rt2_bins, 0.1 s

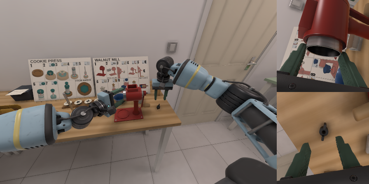R 590 -312 86, -1 -1 -100, 38 93 -1, 46. L 608 -83 149, 56 -82 -8, -12 1 -99, 58. Base. Camera 204 -29 434, 78 -28 -55, -34 -94 0

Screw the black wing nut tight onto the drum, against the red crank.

0 128 128 121 128 128 128 148 128 128 128 128 128 128 143 128 128 128
